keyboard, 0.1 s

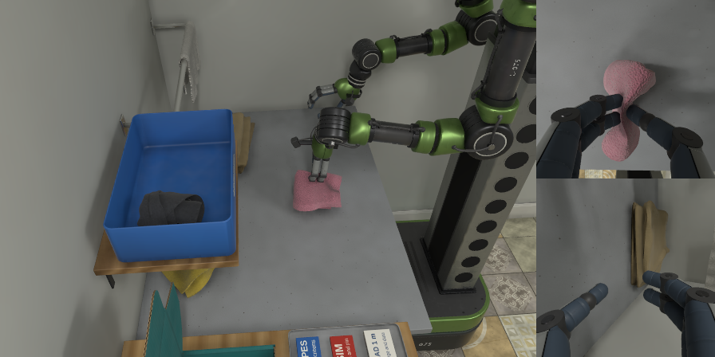R 133 859 1243, -82 58 -4, -58 -82 -2, 40, tips 0 -29 146, 12 28 146, -12 28 147. L 105 868 938, -13 99 0, -1 -1 100, 3, tips 0 9 143, 12 -11 145, -12 -11 145. Base. Camera 1001, -2 68 73, 100 3 0

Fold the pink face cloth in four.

L> f6 w5 x3
